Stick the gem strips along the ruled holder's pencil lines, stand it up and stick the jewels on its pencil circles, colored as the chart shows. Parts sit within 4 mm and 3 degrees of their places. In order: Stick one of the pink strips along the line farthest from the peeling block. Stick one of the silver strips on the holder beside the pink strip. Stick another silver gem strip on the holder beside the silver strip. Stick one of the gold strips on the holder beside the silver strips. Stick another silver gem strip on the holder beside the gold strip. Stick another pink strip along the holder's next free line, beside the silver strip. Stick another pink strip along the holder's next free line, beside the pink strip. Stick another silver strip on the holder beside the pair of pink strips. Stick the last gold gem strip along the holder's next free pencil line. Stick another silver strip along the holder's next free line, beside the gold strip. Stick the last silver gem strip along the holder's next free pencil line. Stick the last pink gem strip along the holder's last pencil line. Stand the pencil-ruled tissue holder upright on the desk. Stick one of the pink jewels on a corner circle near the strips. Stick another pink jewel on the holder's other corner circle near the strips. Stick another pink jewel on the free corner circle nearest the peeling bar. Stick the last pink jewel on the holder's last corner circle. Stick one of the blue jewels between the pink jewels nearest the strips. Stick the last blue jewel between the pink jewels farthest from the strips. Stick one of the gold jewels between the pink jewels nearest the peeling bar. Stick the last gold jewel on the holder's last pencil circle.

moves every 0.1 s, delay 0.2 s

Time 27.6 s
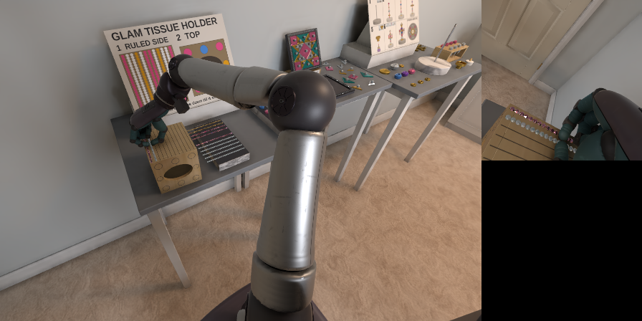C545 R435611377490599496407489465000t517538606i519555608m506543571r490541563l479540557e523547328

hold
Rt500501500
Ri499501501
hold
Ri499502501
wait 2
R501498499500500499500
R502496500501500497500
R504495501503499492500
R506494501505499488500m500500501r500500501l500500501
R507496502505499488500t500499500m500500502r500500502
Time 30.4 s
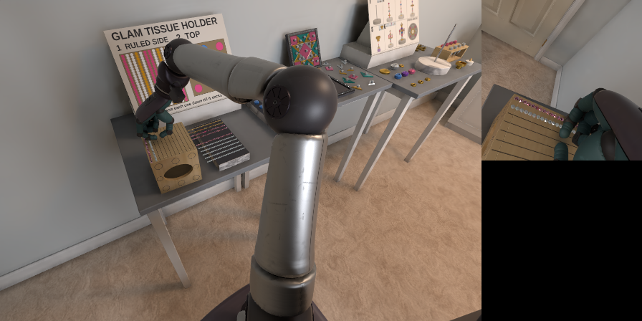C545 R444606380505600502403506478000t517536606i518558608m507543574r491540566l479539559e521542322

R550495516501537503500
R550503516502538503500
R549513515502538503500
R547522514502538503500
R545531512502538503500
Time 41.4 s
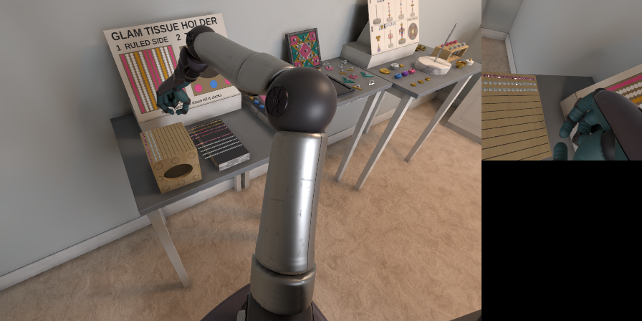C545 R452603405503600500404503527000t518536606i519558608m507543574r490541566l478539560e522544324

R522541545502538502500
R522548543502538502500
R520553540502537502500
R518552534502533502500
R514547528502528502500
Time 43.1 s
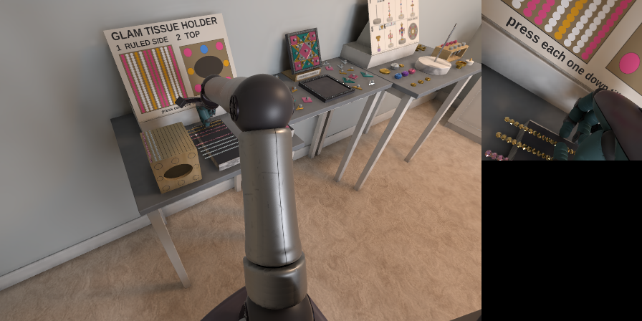C545 R466634434499600502459498591000t518536606i519558608m507543574r490541566l478539560e509550332

R501504499
R501504499
R501503499
hold
hold
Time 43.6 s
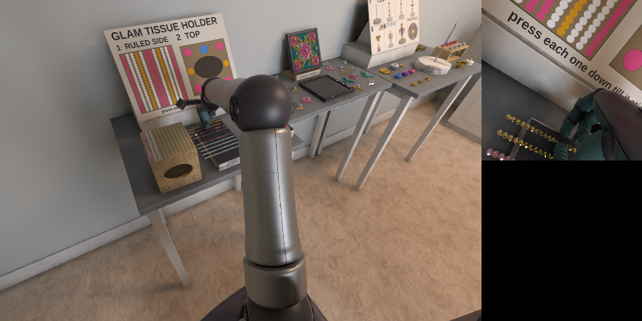C545 R466636434499600502459498591000t518536606i519558608m507543574r490541566l478539560e509551333

Rt499503501i500495500
R500501500t500503501
Rt500503501i501495500
Rt500499500i500498500
Rt500500499i500499499m500500499r500500499l501500499
Rm500500498r500500498l501501498
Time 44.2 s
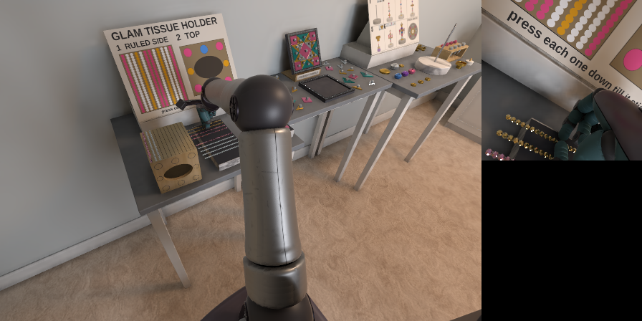C545 R466636435499600502459497591000t517538607i519555608m507543574r490541566l478539560e509551333

R501499498t500502499i500498499m500500497r500500497
R501497498l500501498
R500493498
R495482496501497500500
R488469493501492500500
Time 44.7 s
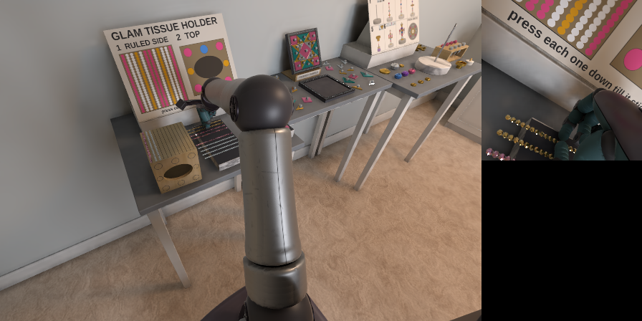C545 R466636434499600502459498591000t517538606i519554608m507544571r490541564l479540557e509551333

R479451486501484501500
R472437478500477501500
R468430469501470502500
R467432462501465502500
R469442456501461502500
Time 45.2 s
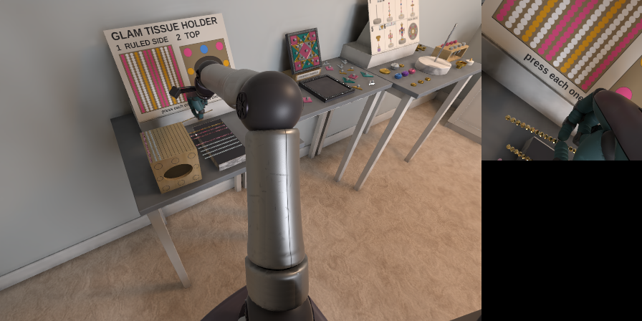C545 R459621430498600502444497583000t517537606i519554608m507544571r490541563l479540557e512548329

R472453452501460503500
R477467448500459503500
R481478446500459503500
R484490444500459502500
R487500444500459502500
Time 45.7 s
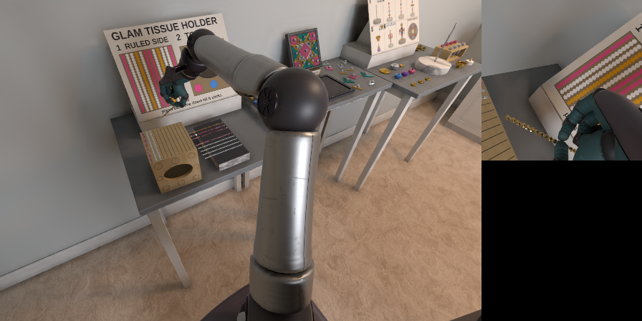C545 R447601412494600502410494544000t517537606i519554608m507544571r490541563l479540557e519545325

R489511444500459503500
R492518446500460503500
R494523452500465503500
R496523459500470502500e510510512
R498520469500477501500
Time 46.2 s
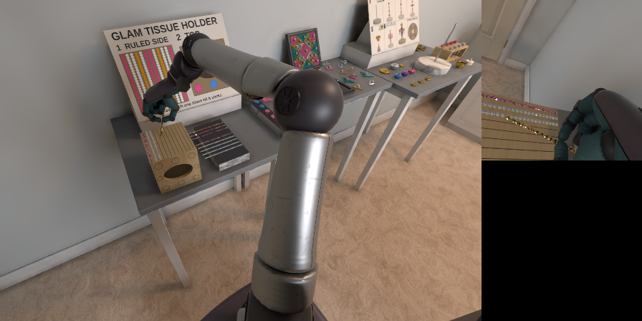C545 R442603391491600499401491490000t517537606i519554608m507544571r490541563l479540557e525546326

R499515478500483501500
R500509487
hold
hold
hold
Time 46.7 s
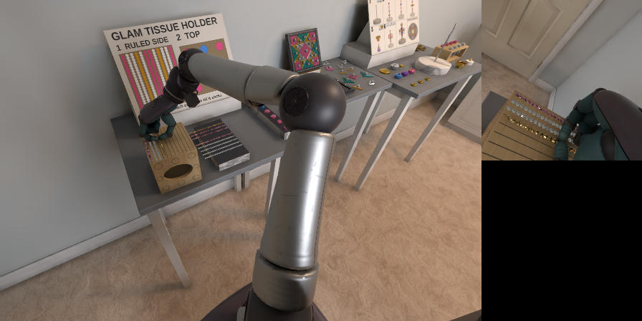C545 R441609381490599497407490465000t517537606i519554608m507544571r490541563l479540557e528548329

hold
R499501498
R497502498500501500500
R497503497
R498503498
R499503498
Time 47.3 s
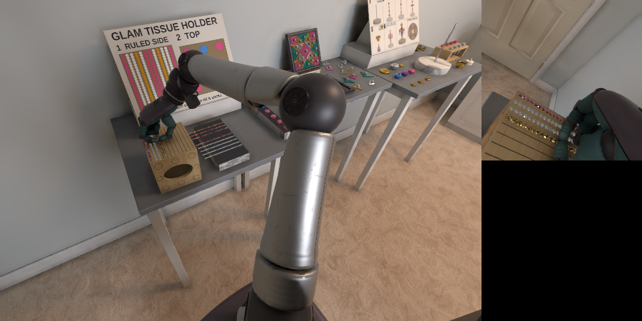C545 R441610380490599497407489464000t517537606i519554608m507544571r490541563l479540557e528549330

hold
hold
hold
Rt500501500i500499500
Rt500500499i500500501
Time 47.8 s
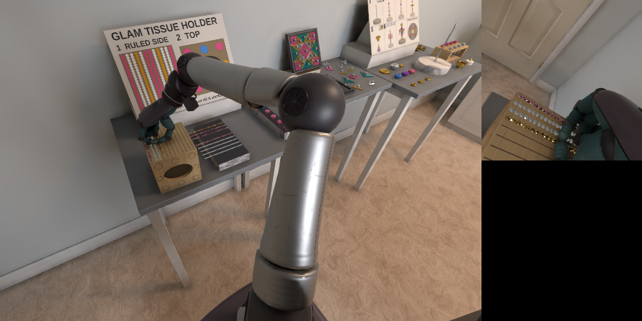C545 R440611380490599497407489465000t517537607i519554608m507544571r490541563l479540557e528549330

Rt500498500i500502500
hold
hold
Rt500501500
hold
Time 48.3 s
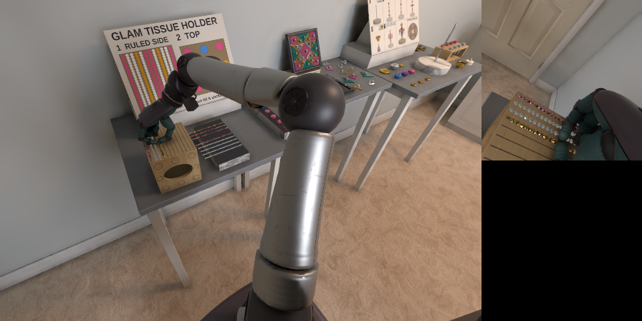C545 R440611380490599496407489465000t517536606i519555607m507543571r490541563l479540557e528549330

Ri499502501
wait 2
R501498500500500499500
R502496500501500497500
R505495501503500492500
R507495501505499488500i500501500m500500501r500500501l500500501
R508496501505499487500m500500502r500500502
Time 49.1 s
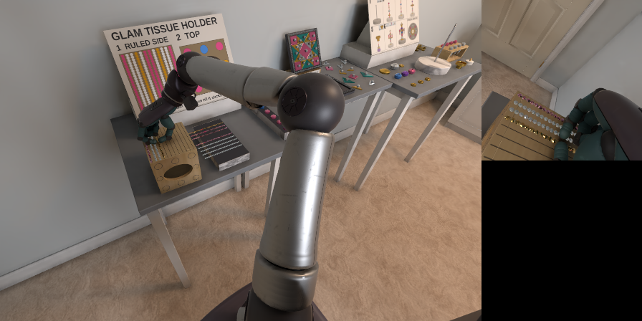C545 R440611380492600497407491465000t517537606i518557608m507543571r490541563l479540557e527548330

R507498501504499489500l500500502
R505500501m499500502
R503502500r500500501
R501504499l500499501
R501505499m500500501
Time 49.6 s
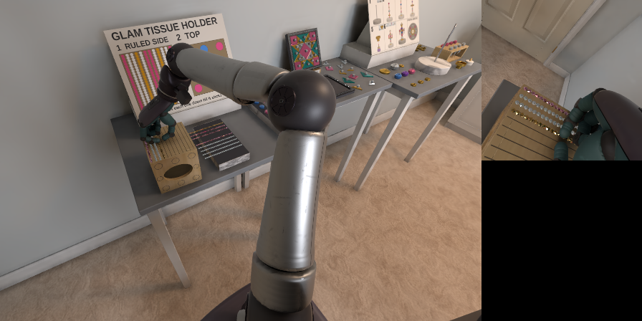C545 R443610381506600502407506464000t517537606i518558608m506543573r490541565l478540559e523546328

hold
Rl501500500
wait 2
R501498499
R502494500500501500500
R507488502501506500500i499501502
R514483505501512501500
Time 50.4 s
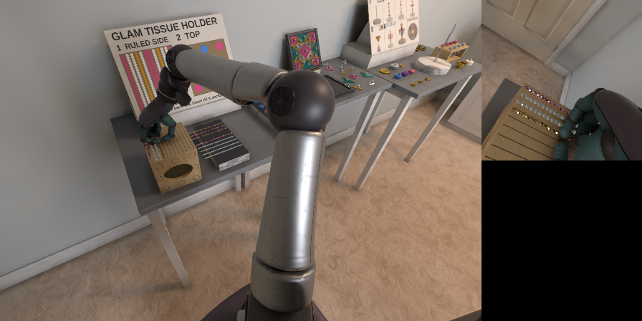C545 R443611381506600502407506464000t517537606i519557607m506543574r490540566l479539559e523546328

R525479509501521502500i500499500
R533478513501529503500i500499499
R539481516501535503500
R542487517501537503500
R543496517502537503500
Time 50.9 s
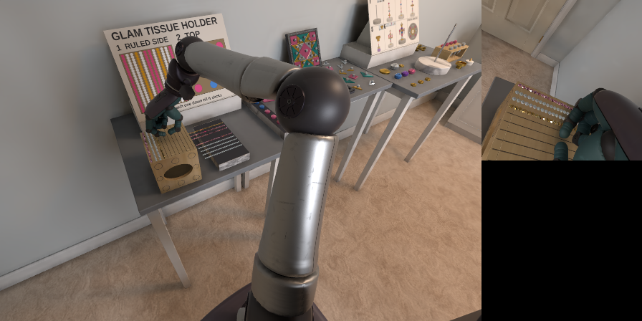C545 R450605383505600502402505482000t517537606i518558609m506543574r490540566l479539559e526542321

R543504516502538503500
R542513515502538503500
R541521515502538503500
R539530514502538503500
R537538513502537503500
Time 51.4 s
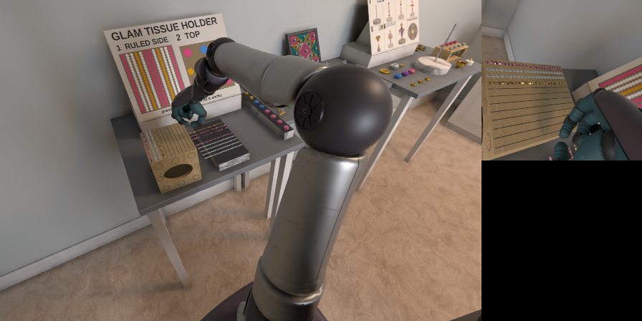C545 R465604390502600502405501532000t517537606i518558608m506543574r490540566l479539559e528535305

R536546512502537503500
R533552510502537503500
R528552508502533503500
R522547505502528502500t500499500
R516537503501521502500
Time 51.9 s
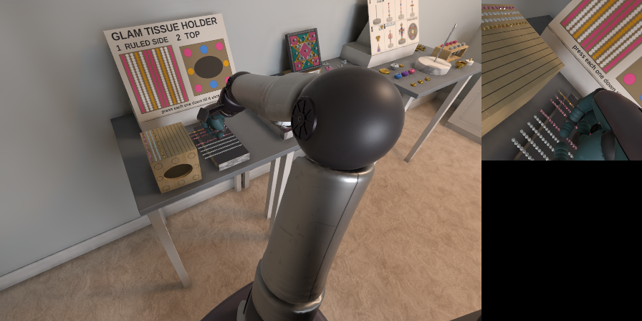C545 R480619396499600503434497575000t517537606i518558608m506543574r490541566l479539559e526533299

R510527502501515501500
R506516501
R503508500
hold
hold
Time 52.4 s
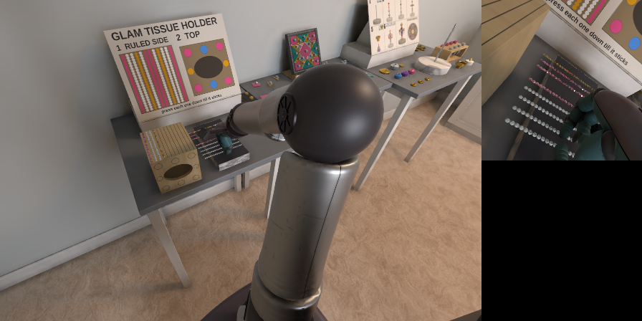C545 R486634398497600505458494591000t517536606i518558608m506543574r490540566l479539559e523533302

hold
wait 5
R500501500
R500503500
R501505500
R501505499
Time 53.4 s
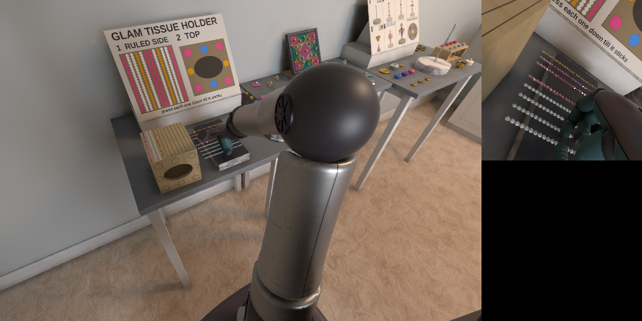C545 R486635398498600506459494591000t517536606i518558608m506543574r490540566l479539559e523534303

R501505499
R500504499
hold
hold
hold
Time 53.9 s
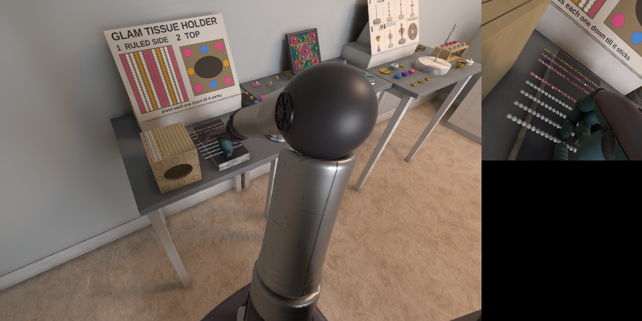C545 R486636398498600506459494591000t517536606i518557608m506543574r490541566l479539559e523534304

Rt501504500i501495500
Rt500504500
hold
Rt500501500i499500500
Rt500500499i500498499m500500499r500500499l500500499
Rm500500498r500500498l500500498
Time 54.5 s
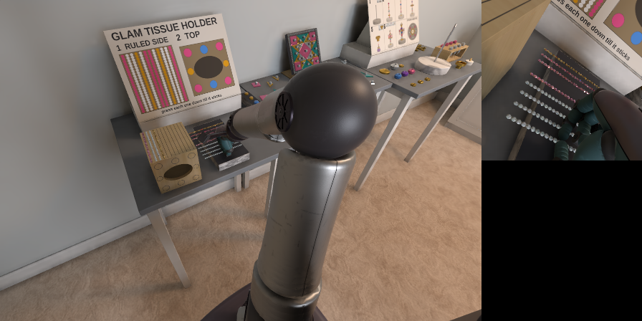C545 R486636399498600506459494591000t517538607i519555608m506543574r490540566l479539559e523534304

Rm500500497
R501500499t500501499r500500498l500500498
R501499499
R501497499
R501493499
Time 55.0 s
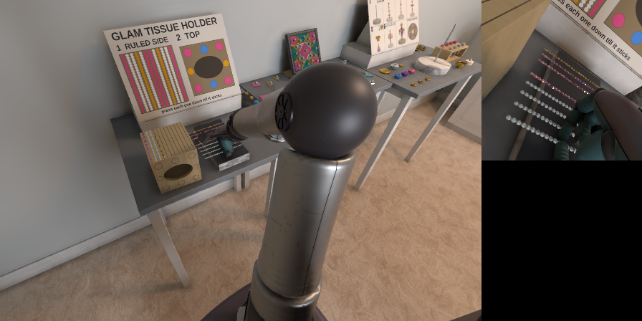C545 R486637398498600506459494591000t517538606i519554608m506543572r490540564l479539557e523534304

R501486500500495500500
R501477501500488501500
R500464502500478501500
R498454502500470501500
R494447500501465501500
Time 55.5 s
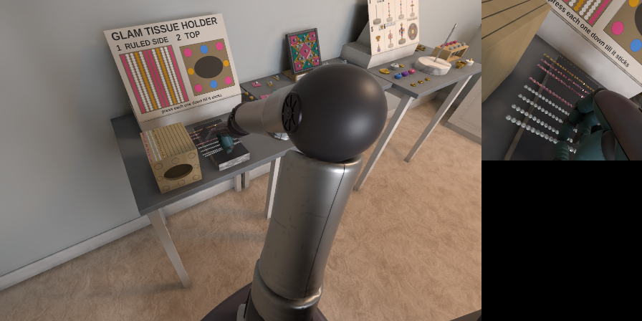C545 R486632399497600505453494588000t517537606i519554608m506543571r490540563l479539557e525534303

R489446498501463502500
R483448494501462502500
R476453492501462502500
R469459488500462502500
R463465485500462502500
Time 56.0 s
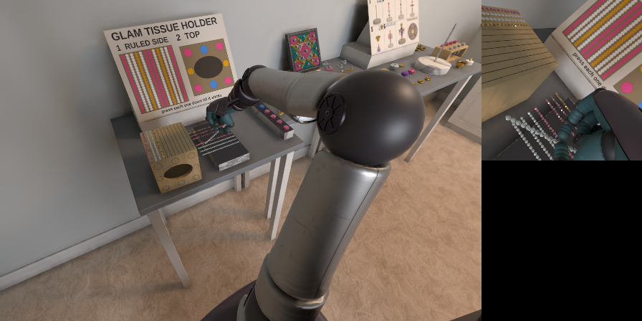C545 R482613398494600504418493557000t517537606i519554608m506543571r490540563l479539557e534535303

R456473481500462502500e507516533
R449483478500462501500
R443495475500462501500
R440506473500462501500
R444516474500466501500
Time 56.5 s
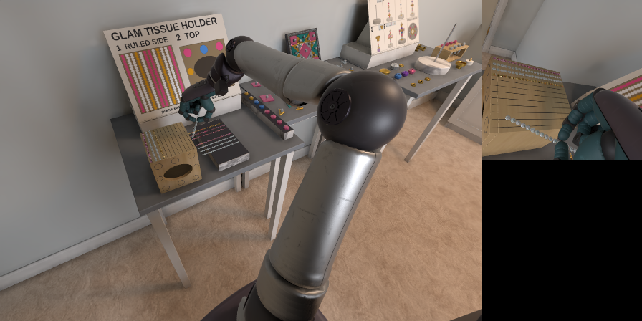C545 R466601392491600500401491509000t517537606i519554608m506543571r490540563l479539557e537540313

R452521477500472501500
R464521482500480501500
R475517487500486501500
R486512492500492501500
hold
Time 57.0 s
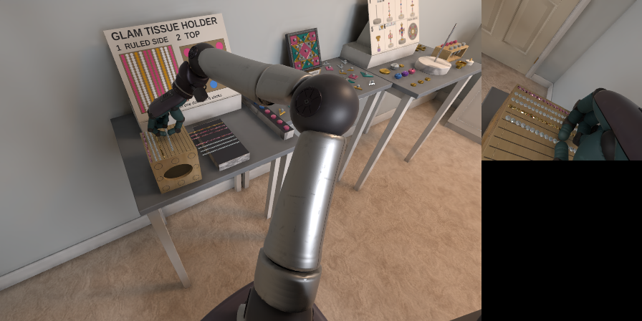C545 R446607383491600497405490469000t517537606i519554608m506543571r490540563l479539557e532548328

R498502498
hold
hold
R499500498
R498502498500501500500
R497503497
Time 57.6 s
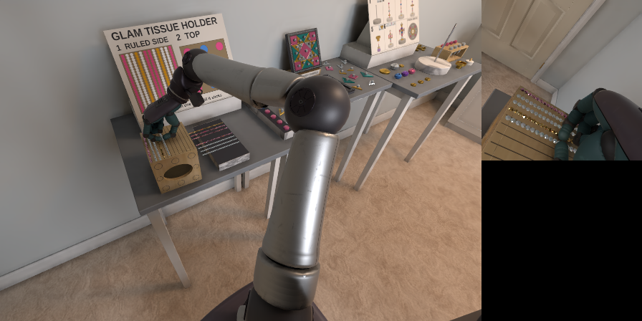C545 R443610381490599496407489464000t517537606i519554608m506543571r490540563l479539557e530550331

R498504498
hold
R500502499
hold
hold
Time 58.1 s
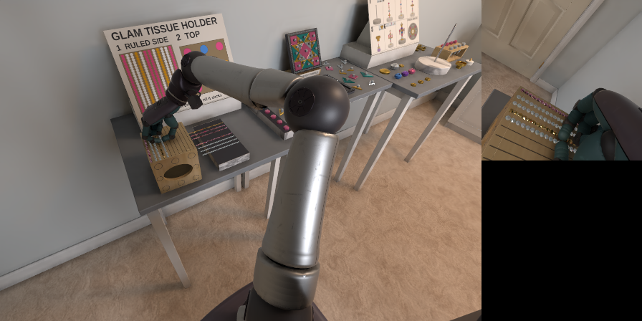C545 R442611381490599496407490465000t517537606i519554608m506543571r490540563l479539557e530550331

hold
hold
Rt500501500i500499500
Rt500501500i500500501
Rt500498500i500502500
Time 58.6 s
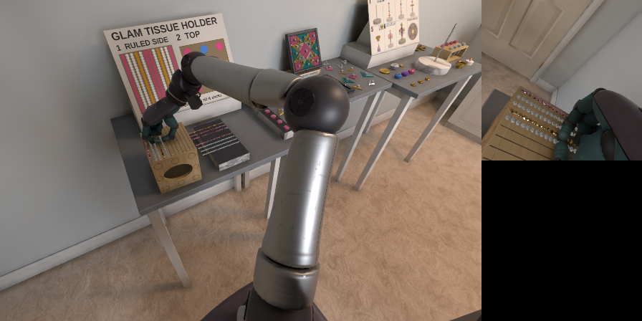C545 R442611381490599496407489465000t517537606i519554608m506543571r490540563l479539557e530550331

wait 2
Rt500501500
Rt500501500
hold
Ri499501501
Ri499502501
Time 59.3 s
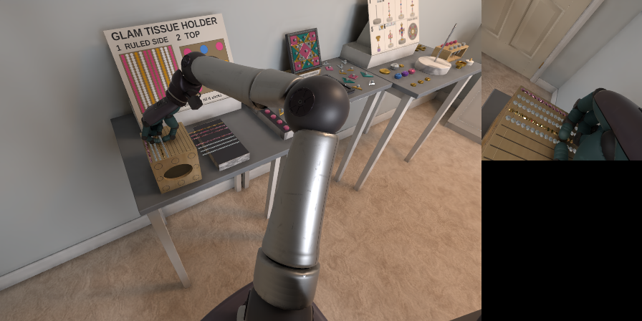C545 R442611381490599496407489465000t517536606i519555607m506543571r490540563l479539557e530550331

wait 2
R501498500501500499500
R502496500501500498500
R504495501503500493500
R506495502505499488500i500501500m500500501r500500501l500500501
R507496502505499487500m500500502r500500502l500500502
R506498501505499489500
R504500501503500493500m500500502r500500502
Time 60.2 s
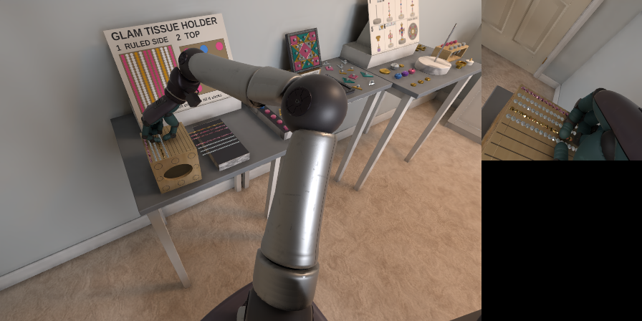C545 R444610381496600498407496464000t517536606i518557608m506543571r490540563l479539557e528549330

R502502500l500500501
R501503499
R501504499
R501504499
hold
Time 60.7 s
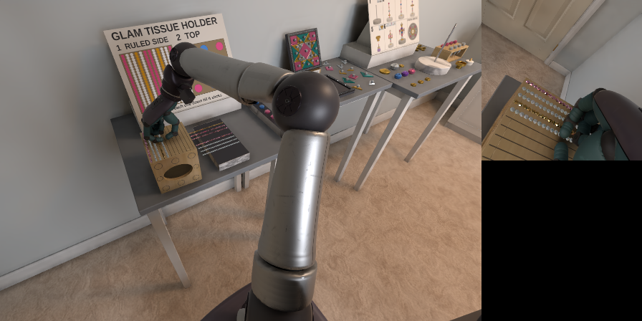C545 R445611382506600502407507464000t517536606i518558608m506543574r490540566l478539559e525548329

hold
hold
R501498499
R502493500500501500500
R506488504500505500500
R511483509501512501500
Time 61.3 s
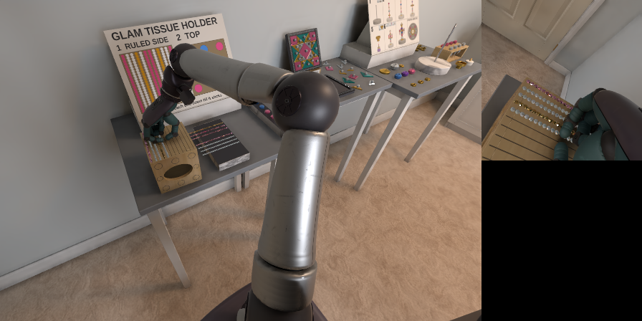C545 R445611382506600502407507464000t517536606i519558607m506543574r490540566l478539559e525548329

R518479517501521502500
R524478524501529503500
R528482530501534503500
R530488533501537503500
R530496534502537503500
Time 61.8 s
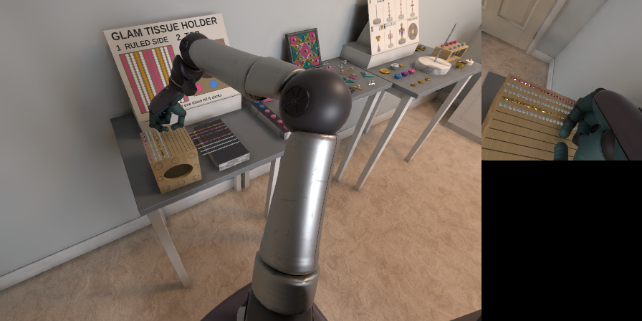C545 R451604388505600502401505487000t517536606i518558608m506543574r490540566l478539559e527545324

R530504535502538503500
R529513535502538504500
R527521535502538504500
R525530535502538503500
R522538534502537503500
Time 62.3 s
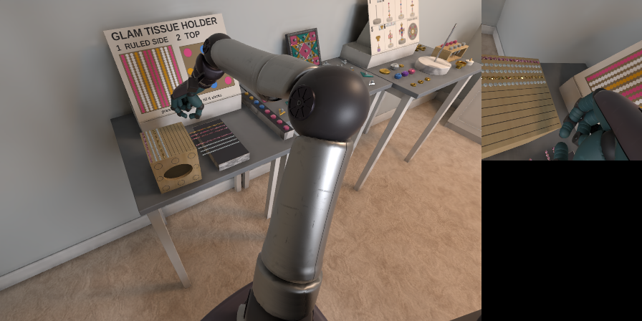C545 R462605402501600502407501537000t517536606i518558608m506543574r490540566l478539559e528540317

R520546534502537503500
R518552532502537503500
R514551528502533503500
R510547523502528502500
R507537517502521501500
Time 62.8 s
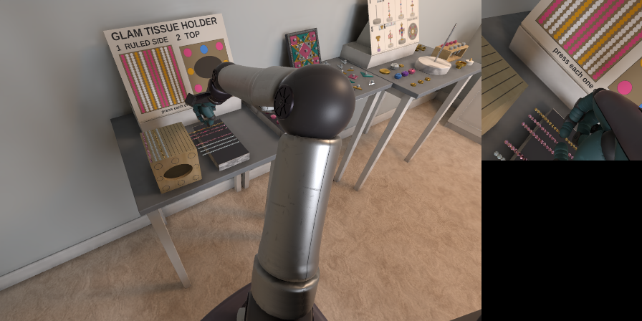C545 R470621416498600503438497578000t517536606i518558608m506543574r490540566l478539559e524540318

R504527511502515501500
R502516506
R501509502501504500500
hold
hold
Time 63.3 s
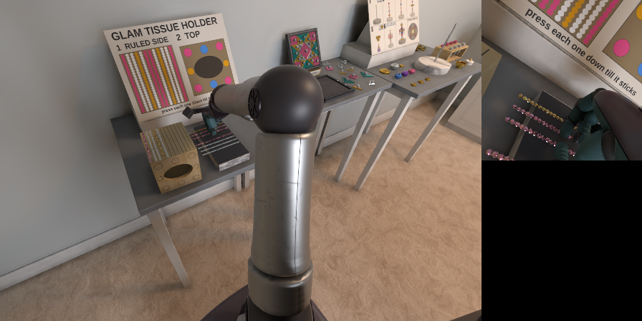C545 R472634422497600505459494591000t517536606i518558608m506543574r490540566l478539559e516542322

hold
hold
R501501499
R501503500
R501504500
R501504500
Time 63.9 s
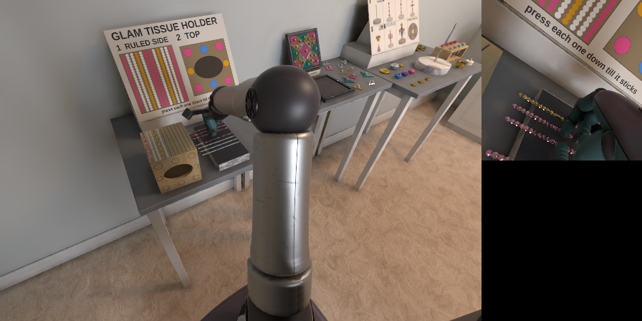C545 R472635422497600506459494591000t517536606i518558608m506543574r490540566l478539559e515543322

R501504499
R500504499
R500503499
hold
hold
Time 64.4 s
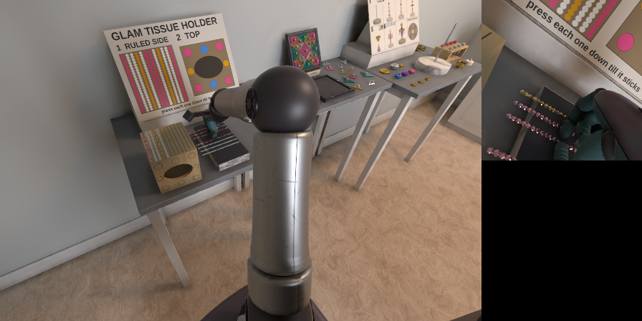C545 R473637422497600506459494591000t517536606i519558608m506543574r490540566l478539559e515543323

Rt500504500i500495500
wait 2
Rt500499500i500499500
Rt500500499i500498499m500500499r500500499l501500499
R501500499t501500499m500500498r500500498l501500498
R501499498m500500497r500500497
R501497498i500499499
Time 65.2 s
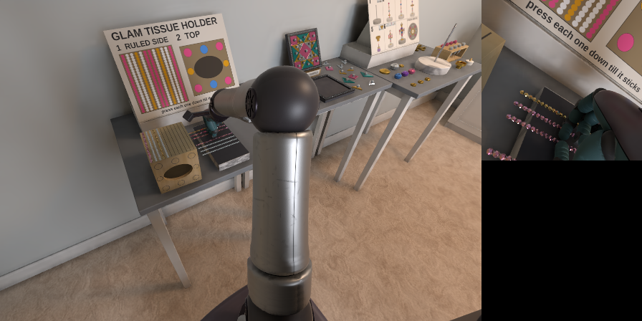C545 R472637422497600506459494591000t517538606i519555608m506543573r490540565l479539559e515543323

R501493498l500500499
R503486498500495500500i500499499
R505477496500488500500
R508466491500478501500i500499500m500500499
R508455487501470501500
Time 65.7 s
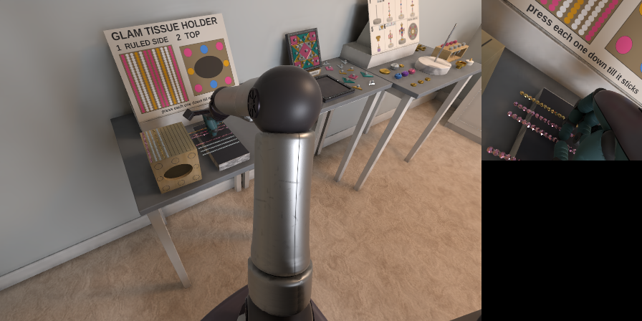C545 R473634422497600505457494590000t518538606i519555607m506543571r490540563l479539557e516543323

R506449483501465502500
R502447479501463502500t500502499
R496450475501462502500
R491453471501461502500
R484458468500461502500
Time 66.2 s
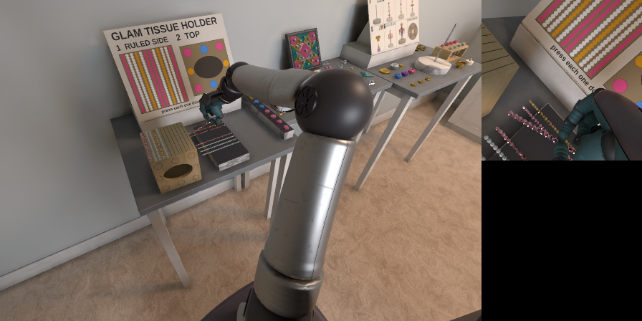C545 R475617416495600504425493566000t518538606i519555608m506543570r490540563l479539557e532543320

R478464464500461502500e513510510
R470472460500462501500
R464481456500462501500
R457493453500462501500
R453503453499462501500
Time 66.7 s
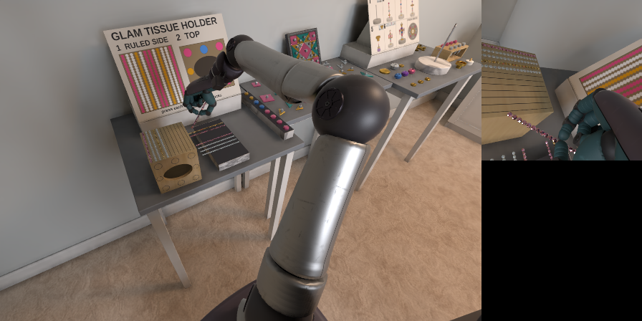C545 R467603403491600502402491519000t518538606i519555608m506543570r490540563l479539557e538545321

R456514457499466501500
R461520463499471501500
R471520472500479501500
R480517480500485501500
R489511488
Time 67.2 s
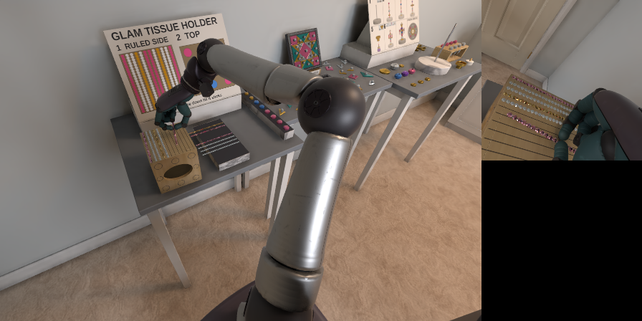C545 R450606386491600497404490473000t518538606i519555608m506543570r490540563l479539557e535550329

hold
R498502497
hold
hold
hold
